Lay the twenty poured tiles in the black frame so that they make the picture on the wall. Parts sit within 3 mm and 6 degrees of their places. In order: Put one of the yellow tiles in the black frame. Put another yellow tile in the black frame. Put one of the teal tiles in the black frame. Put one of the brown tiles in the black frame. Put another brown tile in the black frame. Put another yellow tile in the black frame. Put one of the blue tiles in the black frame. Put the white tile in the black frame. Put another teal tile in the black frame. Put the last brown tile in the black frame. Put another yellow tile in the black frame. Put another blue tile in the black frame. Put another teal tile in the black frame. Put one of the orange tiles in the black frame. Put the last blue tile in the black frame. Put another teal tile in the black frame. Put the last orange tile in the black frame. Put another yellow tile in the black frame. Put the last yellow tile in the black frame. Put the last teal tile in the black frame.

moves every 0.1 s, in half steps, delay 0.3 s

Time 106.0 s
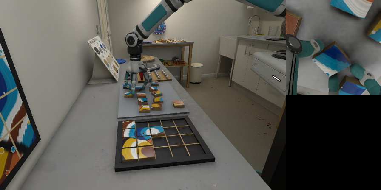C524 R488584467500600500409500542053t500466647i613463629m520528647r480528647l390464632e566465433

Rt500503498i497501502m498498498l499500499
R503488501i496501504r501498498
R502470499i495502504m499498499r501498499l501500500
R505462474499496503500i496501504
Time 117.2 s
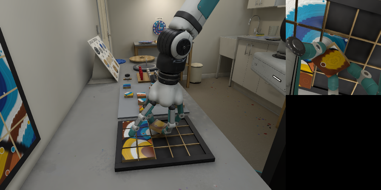C524 R511576361486599505593515467047t500468647i609464632m518525647r481526646l395466635e585439383

R502504484506458500500
R501508493504478500500
R502508499
hold
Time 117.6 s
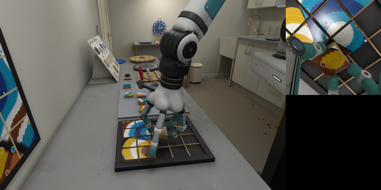C524 R511577356485599506599515507047t500468647i609464632m518525647r481526646l395466635e585440380

hold
hold
hold
R501506502t500503498r501499500
R501516502
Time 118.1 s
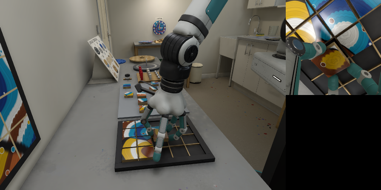C524 R511578356485599506598515510047t500468647i609464632m518525647r481526646l395466635e584441380

R503518501
R503512501500498500500
R503506501
hold
R504500500
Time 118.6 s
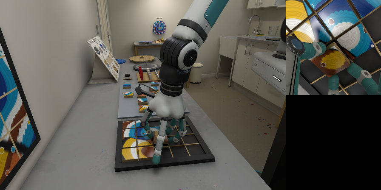C524 R511581356485599506598515510047t500468646i609464632m518525647r482526646l395466635e582443379

R506498500
R506498498
hold
hold
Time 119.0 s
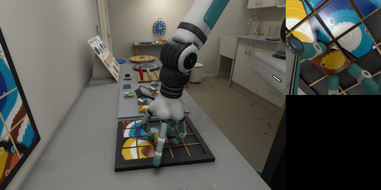C524 R511582356485599506598515511047t500468646i609464632m518525647r482526646l395466635e582443379

hold
Rt500502500m500499500r500499500
Rt500501500m500499500r500501500
Rt500499500m500501500
Rm501501500r499501500
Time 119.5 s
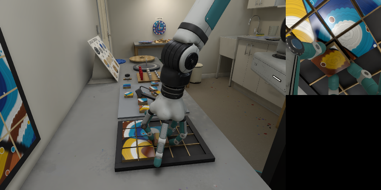C524 R511582355485599506598515511047t500468646i609464632m519525647r482526646l395466635e582443378

Rt500499500r499501500
Rt500499500m501502500r498502500
Rt500498500i501500499m502503500r498502500l498499498
Ri502499498r498502500l495499496
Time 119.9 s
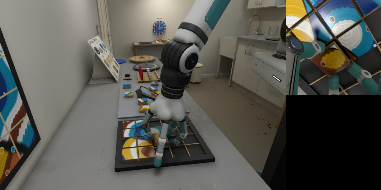C524 R511582355485599506598515511049t500467647i609464632m519526647r482526647l395466635e582443378

Ri503499497l494498495
Rt500499500i503499497
R501488504500502500500
R501468508498506501500
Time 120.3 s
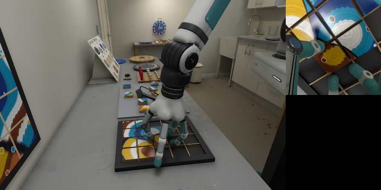C524 R511582355485599506598515511054t500465647i609464632m521528647r480528646l392465633e582443378

R495458530496524500500i503499497
R485462564490556497500l499500499
R475472594485582495500i504499496
R472480608485596495500l499500499
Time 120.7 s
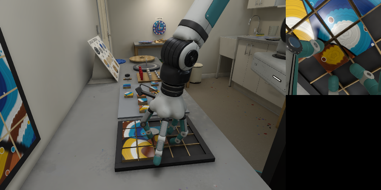C524 R511577358485599506599515503056t500464647i610464632m521529647r479529646l389464630e584440381

R472486613487600494500l499500499
R472492613489600494500
R471496611493598492500i503499497
R474500607494594491500
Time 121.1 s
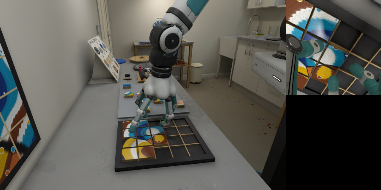C524 R506573376491600503585509448056t500464647i610464632m521529647r479529646l388464630e582439392

R476506591495582493500i504499496
R483516571498562494500
R491522542499538496500
R499522518500516500500
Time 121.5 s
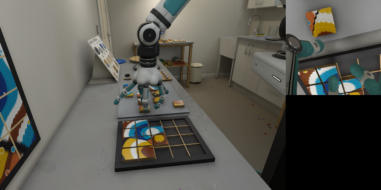C524 R499573401499600500524500403056t500464647i610464631m521529647r479529646l388464629e577443402

R500514504501504502500
hold
hold
hold
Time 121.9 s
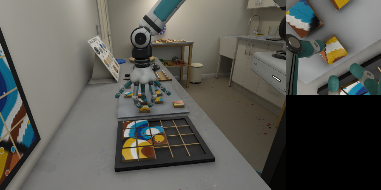C524 R498578407500600500506500400056t500464647i611464631m521529647r479529646l388464629e573447404

hold
R503508503500500500500
R503518503
R503522501
R503520501
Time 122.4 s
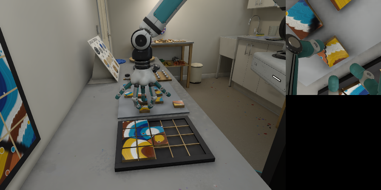C524 R498579407500600500506500400056t500464647i611464631m521529647r479529646l388464629e573447404

R503516501
R503508501
R503502501
hold
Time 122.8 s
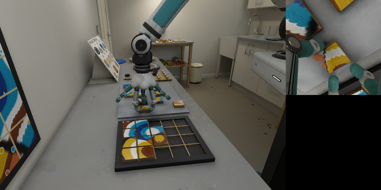C524 R498583407500600500506500400056t500464647i611464631m521529647r479529646l388464629e571449405

hold
Rt500502500i502499498m498498500r501499500
Rt500505500m496495500r503496500
Rt500505500
Rt500505500m496495500r503496500
Rt500501500m499499499r503496500
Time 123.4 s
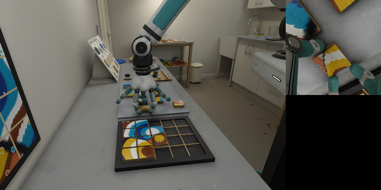C524 R498584407500600500506500400054t500465647i611464631m521528647r480529646l388464629e571449404

Rt500503499m498497499r501498500l500500501
R503496501i499500500r500499499l502500502
R503478501500502500500i499500501m499497499l503501503
R503460492500508500500i499501501l506502505
R512462454500532504500
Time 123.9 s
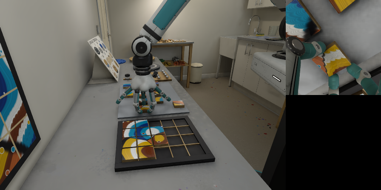C524 R498584407500600500506500400047t500468647i611464631m518525647r482525647l387463629e571449404

R522476416501558508500i500501500r500498500l504501503
R526486397500570511500i499500501l502501502
R524492398498572512500i498500502
R525494400496570510500
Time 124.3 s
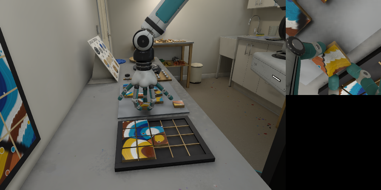C524 R500577398497600501483500401047t500468647i609465632m517525647r482526646l393465634e576444400

R524494404496568510500i499500500m500497499
R523496407494566511500
R523496407494566511500
R522496409491566510500i498501501
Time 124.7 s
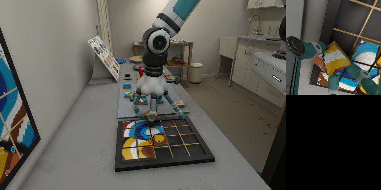C524 R505576373489599503433495426046t500468647i607465634m518525647r482525647l394466635e581441390

R522498409489564511500
R522498416489560511500
R522500425491554510500
R515504445492540507500
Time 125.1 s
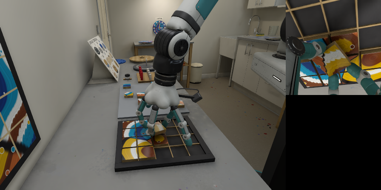C524 R508576353482598504407484465046t500468647i606466635m518524647r482525647l394466635e584440381

R508510471495522504500
R503508492
hold
hold
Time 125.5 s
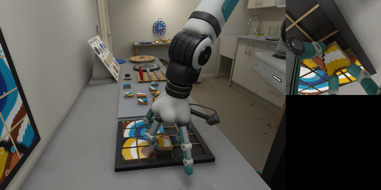C524 R511577344479598505403480489046t500468647i605466635m518524647r482525647l394466635e586442374

R503498501
hold
R503502501500502500500
R500510500501504497500
R500516500
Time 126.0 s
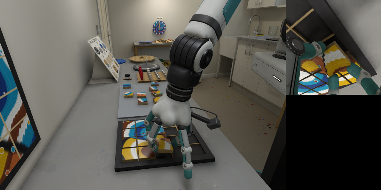C524 R511578343479598505403479489046t500468647i605466635m518524647r482525647l394466635e585442374

R500514500
R503508501
R503504501
R504502500
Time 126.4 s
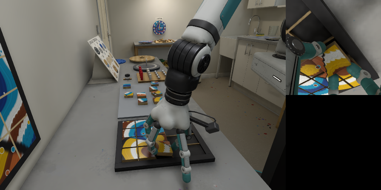C524 R510581343480598506402481491046t500468647i605466635m518524647r482525647l394466635e583444373

R506500500
R506498500
hold
R504498500499500498500
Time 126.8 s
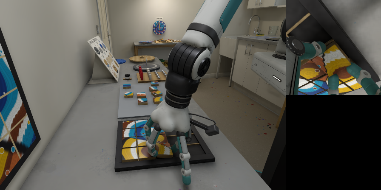C524 R511582343480598506402481491046t500468647i605466635m518525647r482525647l394466635e583444373

hold
R503498501
hold
Rt500502499m500499499r500499499
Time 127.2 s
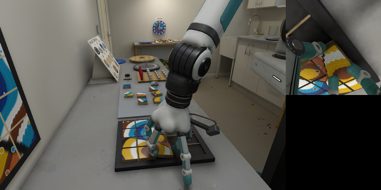C524 R511582343481598505402481491047t500468647i605466635m517525647r482526647l394466635e583444373

Rt500501500m499500500r500500501
Rt500499500m500501500r500501500
Rm501500500r499501500
Rt500498500m502501500
Rt500498500r499501500
Rt500496500m503503500r498503500
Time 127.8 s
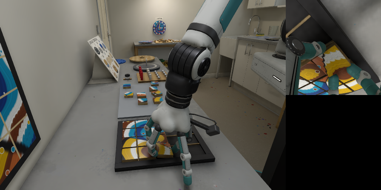C524 R511582343481598505402481491048t500468647i605466635m517526647r481527647l394466635e583444373

hold
Ri502499499l498499499
Ri504498497r499500500l496499497
R501488504i505498496m501500500l495498496
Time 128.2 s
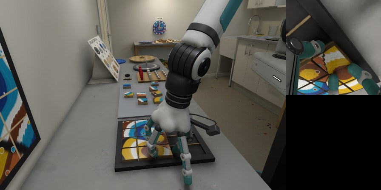C524 R511582343481598505402481491055t500464647i605466635m520528647r479529647l394466635e583444373

R500472506t500501500i505499496l496499496
R494464528i504499497l497499497
R484468567499500498500
R474476601499500496500l498499498
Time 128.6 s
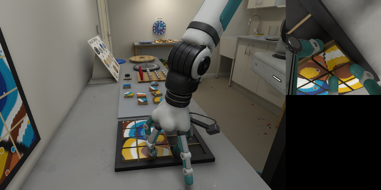C524 R511580343481598505402481491057t500463647i610464631m521529647r478529647l390464631e584443373

R466484619498502494500l496499496
R464488624500502494500
R464490624500500496500
R465492624500500496500
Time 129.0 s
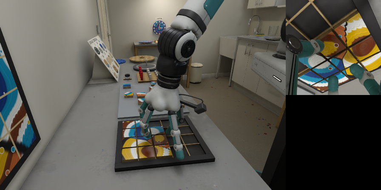C524 R505575362483599504402484492056t500464647i613464629m521529647r478529647l390464632e584440383

R466494626499500496500l498499497
R464494626499500496500
R464494626500500496500
R464494626500502496500l498499498
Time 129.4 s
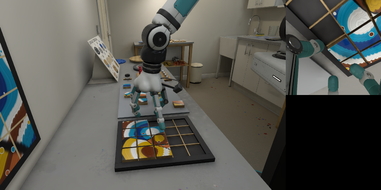C524 R497573392487599503401488492056t500464647i613464630m521529647r478529647l390465632e580441395

R466496626500502496500l498499498
R465496624498500494500
R464496624498500494500
R464498626500500496500l496499496
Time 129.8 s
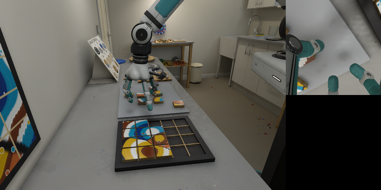C524 R490573415491600502401491492056t500464647i613464630m521529647r478529647l392465633e575445407

R464498626500500496500
R466498626l497499498
R464500626499502496500
R467502621500502496500l496499496
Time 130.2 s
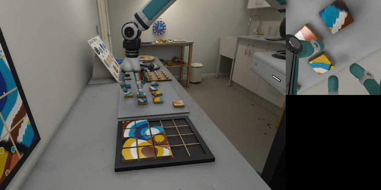C524 R482572442495600501400496492056t500464647i613464630m521529647r478529647l392465633e568455420

R468506614500500496500l497499497
R473510595
R481516570499500498500
R488516541
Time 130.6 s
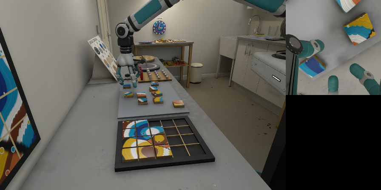C524 R474573467499600500400499493056t500464647i613464630m521529647r478529647l388464630e562470432

R496516517
R501510502
hold
R502500499
